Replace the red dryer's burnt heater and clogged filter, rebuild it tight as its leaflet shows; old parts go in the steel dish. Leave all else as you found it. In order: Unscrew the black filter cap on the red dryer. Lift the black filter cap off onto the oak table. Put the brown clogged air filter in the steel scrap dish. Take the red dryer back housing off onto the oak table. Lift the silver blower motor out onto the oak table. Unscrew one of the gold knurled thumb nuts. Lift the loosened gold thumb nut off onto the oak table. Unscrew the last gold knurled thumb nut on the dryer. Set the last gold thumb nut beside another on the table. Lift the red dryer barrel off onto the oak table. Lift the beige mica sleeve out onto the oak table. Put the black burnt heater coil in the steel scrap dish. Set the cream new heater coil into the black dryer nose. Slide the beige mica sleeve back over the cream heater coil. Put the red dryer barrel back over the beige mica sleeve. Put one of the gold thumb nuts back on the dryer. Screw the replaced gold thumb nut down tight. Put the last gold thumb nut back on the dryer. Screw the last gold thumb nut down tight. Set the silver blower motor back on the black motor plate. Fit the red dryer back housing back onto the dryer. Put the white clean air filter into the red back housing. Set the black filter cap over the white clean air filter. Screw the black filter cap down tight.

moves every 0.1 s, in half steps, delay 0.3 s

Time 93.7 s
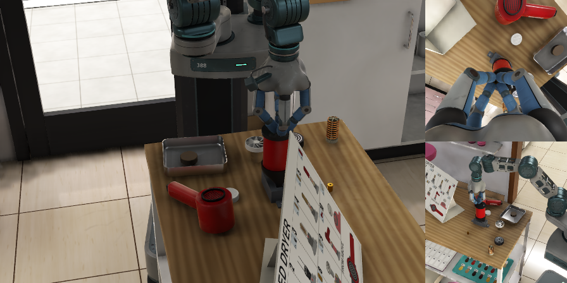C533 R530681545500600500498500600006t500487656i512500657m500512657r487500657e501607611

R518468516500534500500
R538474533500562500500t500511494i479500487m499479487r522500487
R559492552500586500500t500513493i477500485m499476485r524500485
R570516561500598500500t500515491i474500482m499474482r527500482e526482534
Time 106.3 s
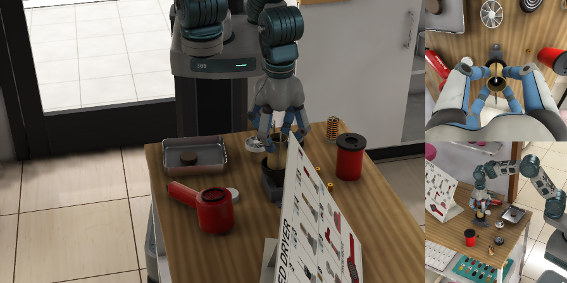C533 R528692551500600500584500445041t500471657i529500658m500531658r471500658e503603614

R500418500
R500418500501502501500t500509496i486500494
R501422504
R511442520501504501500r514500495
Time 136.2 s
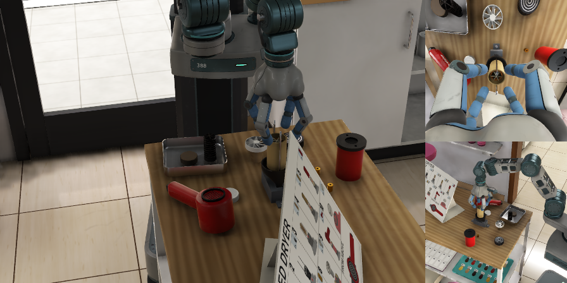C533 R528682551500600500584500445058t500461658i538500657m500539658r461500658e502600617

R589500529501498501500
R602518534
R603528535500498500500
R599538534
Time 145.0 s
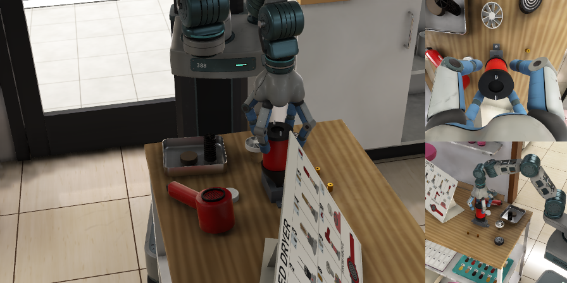C533 R528690551500600500584500445082t500450657i550500657m500550657r450500657e503602615

R508438506t500511500i489500500m500488500r512500500
R523446516
R548464529t500511500i488500500m500488500r512500500
R572482542503498500500t500511500i489500500m500488500r512500500
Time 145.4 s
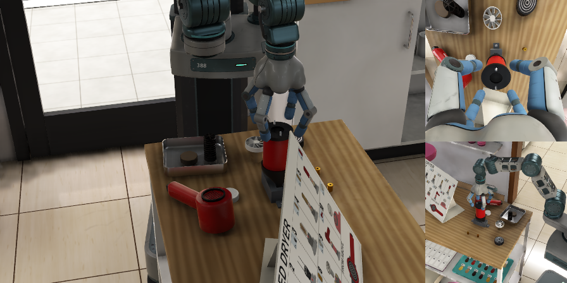C533 R529681551500600499584500445081t500450657i550500657m500550657r450500657e503600616

R583504549503496500500t500511500i489500500m500489500r511500500
R582532550t500502499i497500499m500496499r503500499
R566558542500498500500t500506498i489500497m500489497r511500497
R550580530t500501500i498500500m500498500r502500500
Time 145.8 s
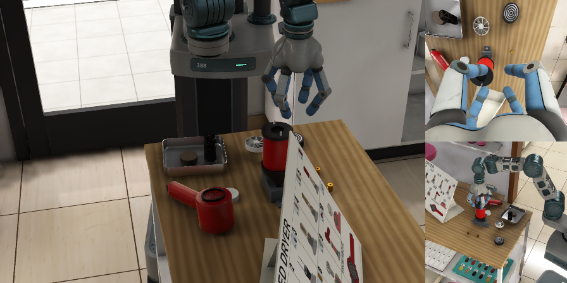C533 R540674558500600500584500446049t500466657i535500657m500534657r466500657e506598621

R530596518499498499500t500507499i491500497m500491497r510500497
R512602508t500510497i486500494m500485494r515500494
R503602503500498500500t500499500i500500501m500500501r500500501
R500598500t500502499i495500499m500495499r504500499
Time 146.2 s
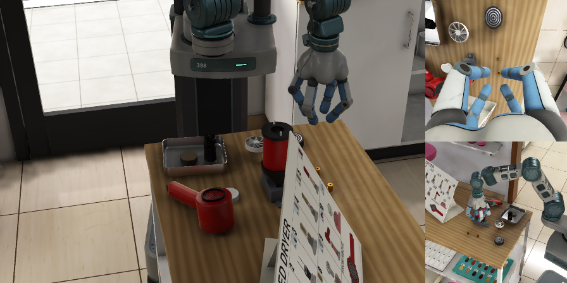C533 R553688566500600500585501447036t500471656i528500656m500526656r473500656e514599623

R500582500t500495503i509500504m500510504r490500504
R497556500i506500503
R497530500
hold
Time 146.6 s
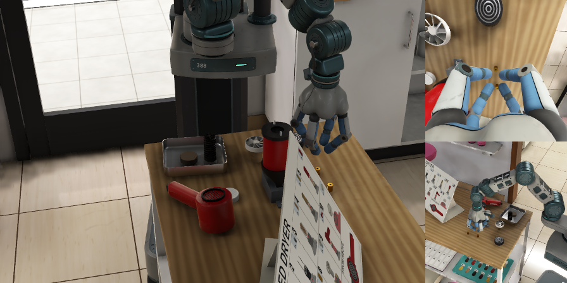C533 R554709567499600501586501448025t500475655i521500654m500520654r480500654e519604617

R500502500
hold
Ri501500500
hold
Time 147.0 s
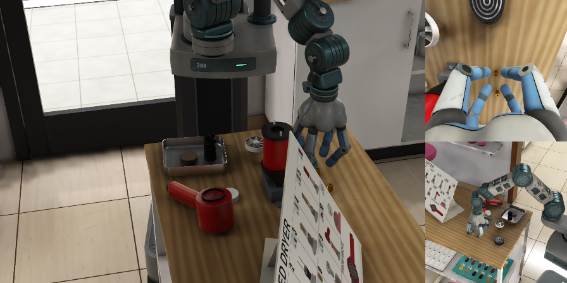C533 R554715567500600500585501448036t500472657i527500657m500527657r473500657e521608614

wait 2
R500508500t500505500i496500500m500496500r504500500
R500516500
R499526499t500505500i496500500m500496500
R499532499t500505500i495500500m500496500r504500500
R499528501t500505500m500496500
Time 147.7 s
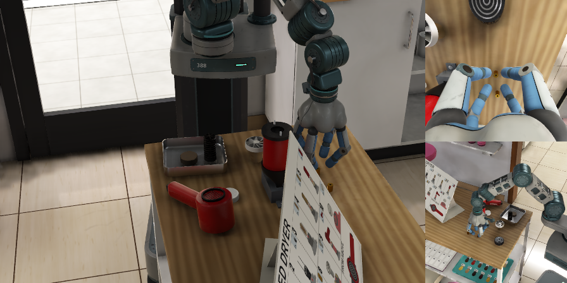C533 R554716567500600500585500448032t500475657i526500657m500526657r474500657e521608614

R500518500t500505500i495500500m500496500r504500500
R500508500t500505500i495500500m500496500r504500500
R500502500t500505500i495500500m500496500r504500500
Rt500505500i495500500m500496500r504500500
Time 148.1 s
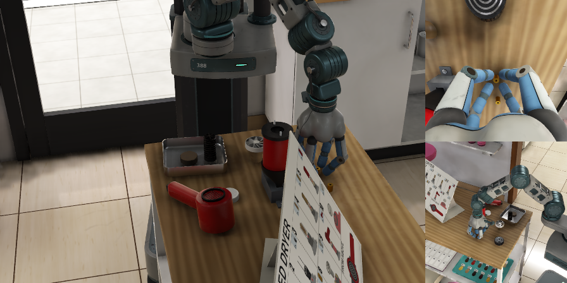C533 R554722567500600500585501448021t500481657i521500657m500521657r478500657e522610612

Rt500505500i495500500m500496500r504500500
Rt500505500i495500500m500496500r504500500
Rt500500499i497500500m500501500r504500500
R500498500i500500499r504500500
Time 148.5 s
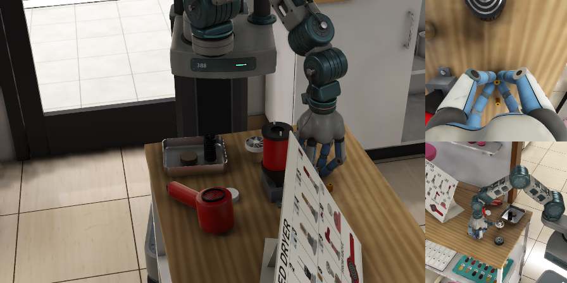C533 R554723567500600500585500448011t500487658i515500657m500517657r483500657e523611612

R500488500t500506498i493500497m500493497r505500498
R500474500t500514494i482500490m500481491r515500491
R500446500500492500500t500516492i477500487m500477488r520500488
R499422499500478500500r519500488
R494404497501444499500t500515491i477500486m500477487r520500488
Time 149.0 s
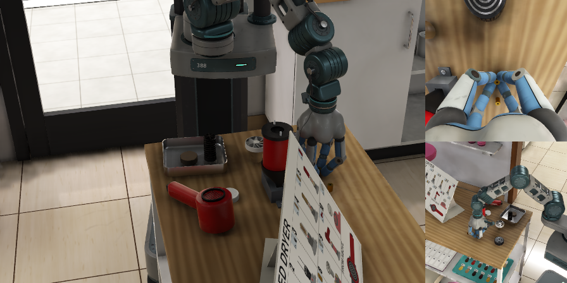C533 R554722567500600500585500448010t500488657i514500658m500517657r486500658e522610612

R492396494501412499500t500517490i475500484m500475484r522500485
R485396487500396500500t500519488i472500481m500472482r525500483
R477398478500392500500i471500480m500471481r526500482
R464406467501392501500t500519488
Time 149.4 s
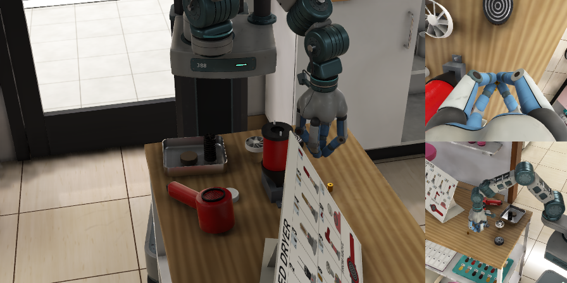C533 R554707566500600500594500466006t500490657i512500657m500515657r487500657e518604617

R451418458501392501500
R437438447500392500500
R429458438500394500500
R430482439500404500500
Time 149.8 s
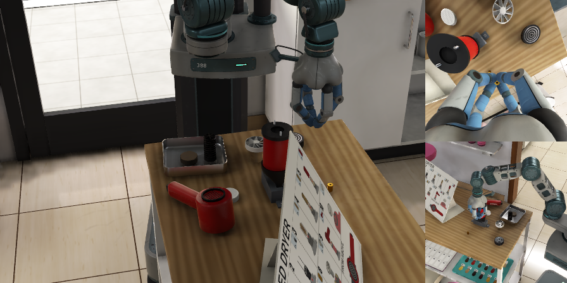C533 R547683561500600500586500550005t500491657i512500657m500515657r488500656e509600620

R440502447500418500500
R460514466499446501500
R482518484499472501500
R496510496500488500500
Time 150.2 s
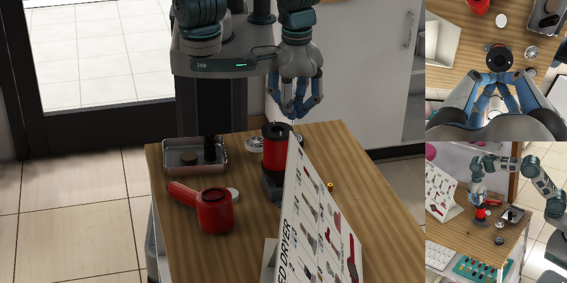C533 R535675550501600500537500593005t500491657i512500657m500515657r488500656e504603615

Rt500516490i474500483m501473483r523500485
Rt500513493i479500487m501478487r518500489
Rm501478487
Rm501478487
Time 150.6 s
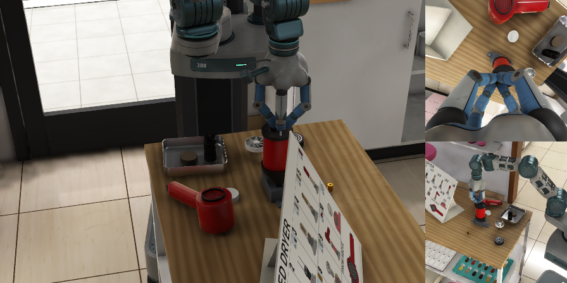C533 R530678545500600501511499599005t500491657i512500657m500515657r488500656e501606611

Rm501478487
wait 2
R500508497
R500514494
R500514497
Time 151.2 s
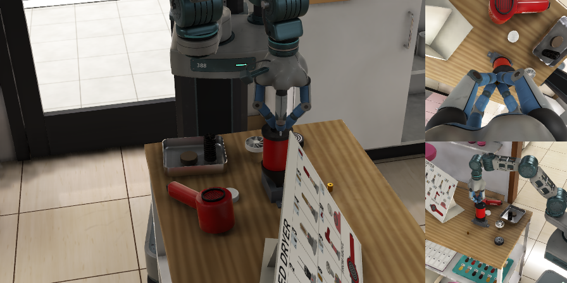C533 R529678545500600501511499599006t500490657i512500657m500515657r487500656e501606611

R500508500
R500504500
R500502500
hold
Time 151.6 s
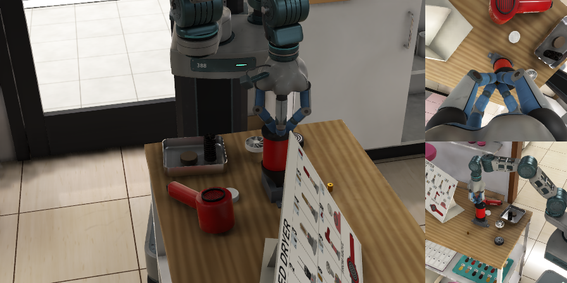C533 R530680545500600501511499599006t500490657i512500657m500515657r487500656e502607610

hold
R500502500
R500506500
R500506500m501478487
R500506500500508500500m501478487
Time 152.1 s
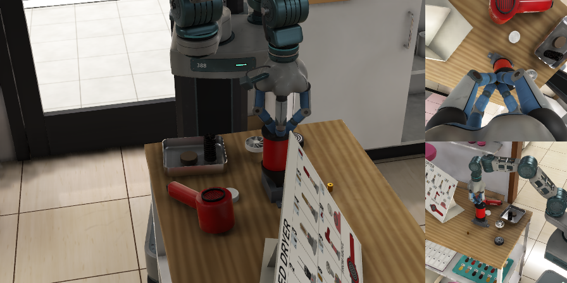C533 R530681545500600500511500599006t500490657i512500657m500515657r487500656e502607610

R499504501500546500500m501478487
R499504501500588500500i478500486m501476485r520500487
R499504501500608500500t500516491i475500484m501474483r522500485e501498501
R499504501500614500500t500518489i473500482m501471481r525500483
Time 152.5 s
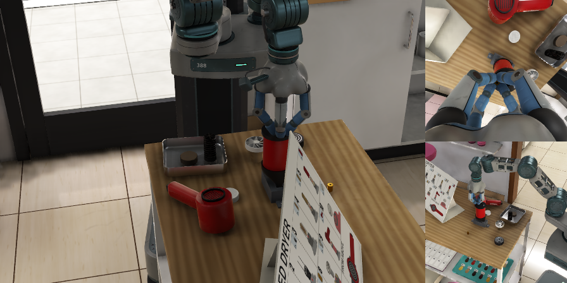C533 R529682544500600500524500597006t500490657i512500657m500515657r487500657e502607610

R499504501501614501500i471500480m501470480r526500482
R499504501501614501500i471500481m501470480
R500504503500614500500m501470480
R500504503500614500500m501470480
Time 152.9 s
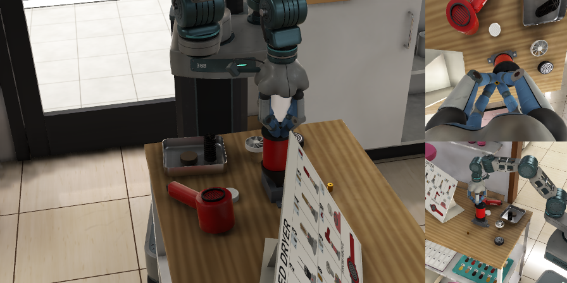C533 R529682545500600500581500558005t500490657i512500657m500515657r487500656e502606611

R500504503500614500500m501470480
R500504503500614500500m501470480
R501504501500614500500m501470480
R501504501501614499500m501470480
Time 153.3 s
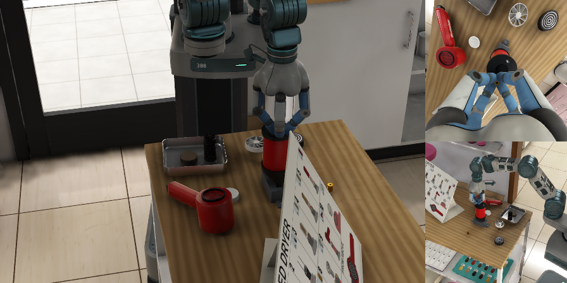C533 R529682545500600500598500479005t500490657i512500657m500515657r488500656e504604612

R501504501501614499500m502470480
R501504501501614501500m502470480
R501504501501614501500m502470480
R503504500500614500500m502470479
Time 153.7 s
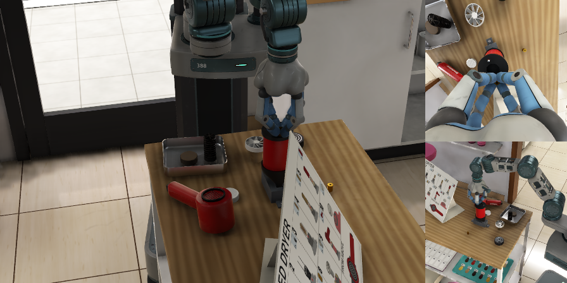C533 R529682546501600500542500409005t500490657i512500657m500515657r488500656e506603613

R501504499500614500500m502470480
R501504499500614500500m502470480
R501504499500614500500m502470480
R501504499500614500500m502470480
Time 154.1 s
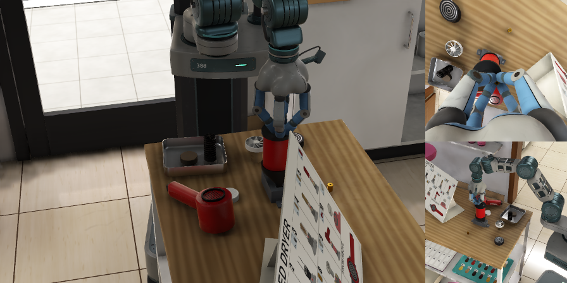C533 R530682546500600500471500404005t500490657i512500657m500515657r488500656e509603613

R501504499500614500500m502470480
R499504499500614500500m502470480
R499504499501614501500t501518489m502470479
R499504499503614500500t500514492i478500486m501476485r520500487
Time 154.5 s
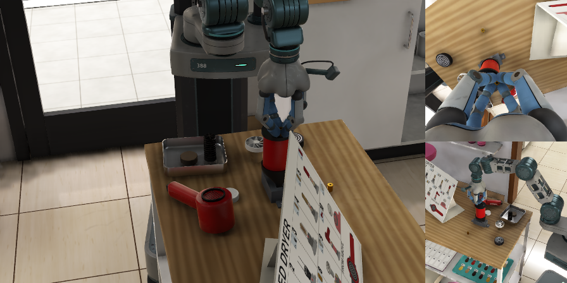C533 R530682545500600500410500457005t500490657i512500657m500515657r488500656e512603614

R499504499500614500500t500505498i492500496m501492496r507500497
R499504499500606500500t500499500i501500500m500501500r499500500
R500504500500568500500t500497500i503500500m500503500r497500500
Rt500495500i505500500m500505500r495500500
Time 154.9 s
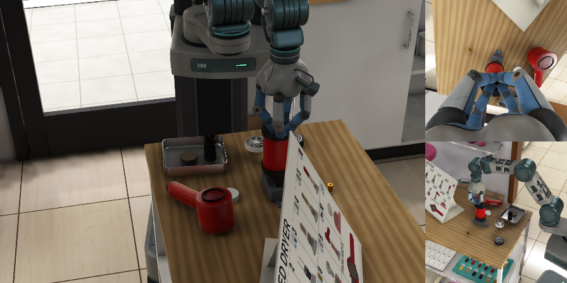C533 R530682545500600500407500537006t500490657i512500657m500515657r487500656e514603614

R499502501500506500500t500489500i508500500m500508500r491500500
Rt500491500r494500501
Rt500495500i504500500m500501500r498500501
R500500500500492500500i501500500m500498500
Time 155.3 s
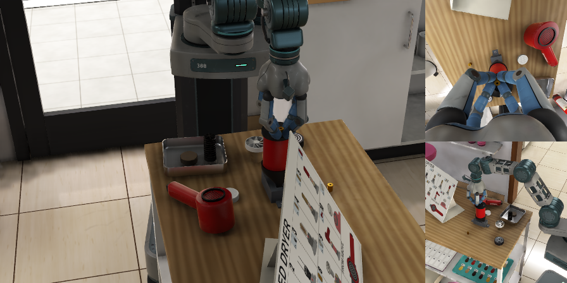C533 R530682545500600500430500571018t500484658i518500657m500521657r482500657e515604614

R500500500500454500500m500497500
R497498500500412500500
R496498501500392500500
R497498503500388500500r499500500
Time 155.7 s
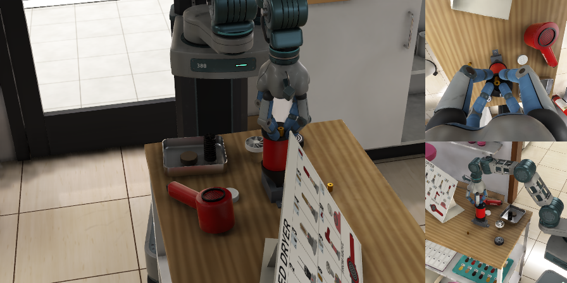C533 R530682545500600500426500567025t500478658i522500658m500522657r479500658e515604614

R499498501500388500500
R500500500500388500500
R500500500500386500500
R500500500500386500500
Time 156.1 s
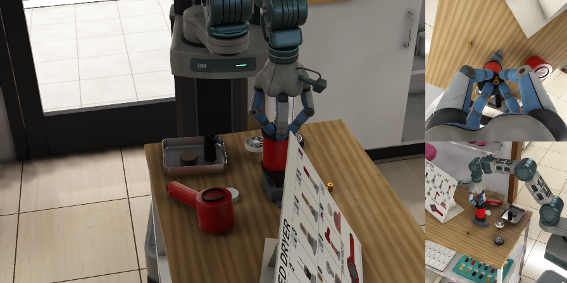C533 R530682545500600500401500485023t500478658i522500658m500521657r479500658e513603614

R499500501500388500500
R499500501500388500500
R500500500500388500500
R500500500501388499500
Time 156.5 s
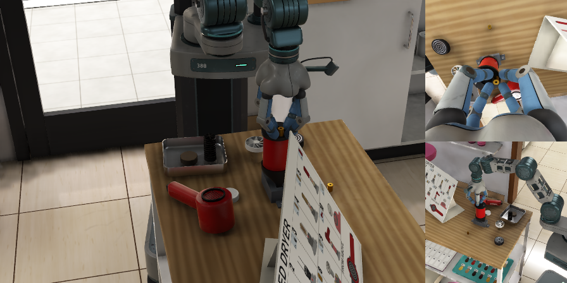C533 R530682545500600500437500423023t500478658i522500658m500521657r479500658e511603614

R500500500501388499500
R499500499500388500500
R500500500500388500500
R500500500500388500500
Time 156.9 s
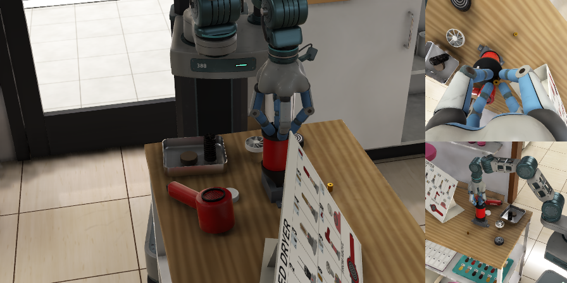C533 R529682545501600500524500403023t500478658i522500658m500521657r479500658e507603613

R500500500500388500500
R500500500500388500500
R500500500500388500500
R500500500500388500500
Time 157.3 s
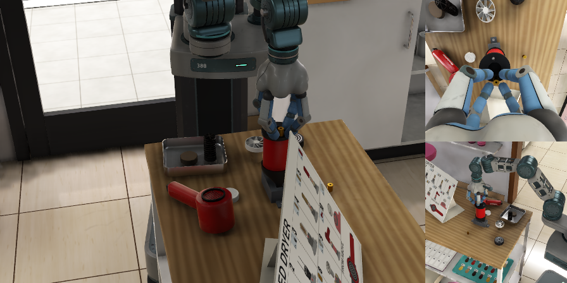C533 R529682545500600500582500443023t500478658i522500658m500521657r479500658e506604612

R500500500500388500500
R500500500499388499500
R500500500499388499500
R499500501500388500500t500505500i495500500m500495500r505500500
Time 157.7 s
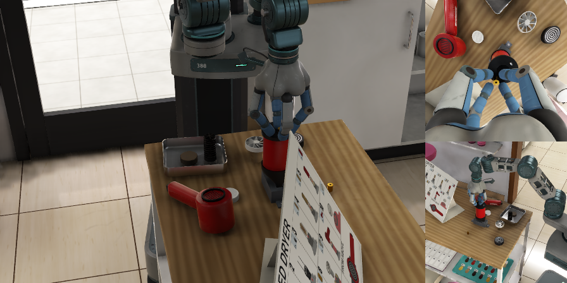C533 R529682545500600500597500523023t500478658i522500658m500521657r479500658e504605611

R500500500500388500500
R501500499500394500500t500506500i495500500m500495500r505500500
R500500500500432500500t500506500i495500500m500495500r506500500
Rt500506500i495500500m500495500r505500500
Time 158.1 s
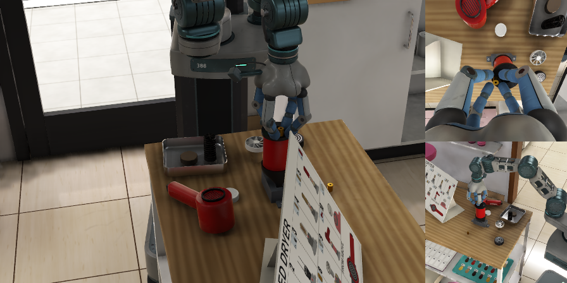C533 R529682545500600500549500587019t500481658i520500658m500519657r481500658e502606611

Rt500501500i494500500m500495500r506500500
Rt500505497i494500497m500494497r506500497
R499500501500508500500t500513493i483500490m500483490r517500490
R500500500500546500500t500520488i473500482m500474482r527500481
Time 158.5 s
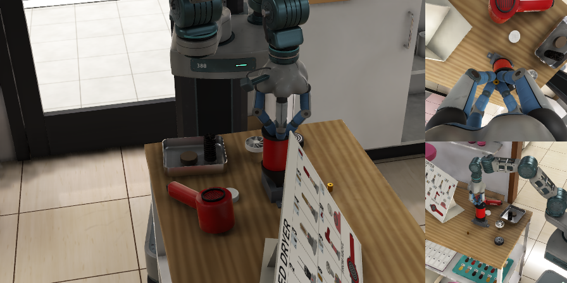C533 R530682545500600500511500599010t500486659i515500658m500515658r486500658e502607611

R500498500500588500500t500520487i472500480m500472480r529500479
R500498500500608500500m500473481r528500481
R499498501500612500500t500519488i473500481
R499498501500614500500t500519489e503494503
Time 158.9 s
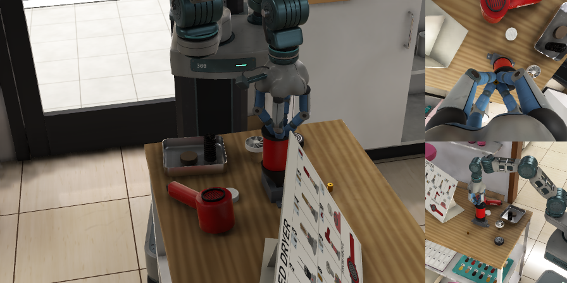C533 R530682545500600500533500594006t500488657i513500657m500512657r488500657e502606611

R500498500500614500500
R500498500500612500500
R500498500501612501500
R500498500501612501500
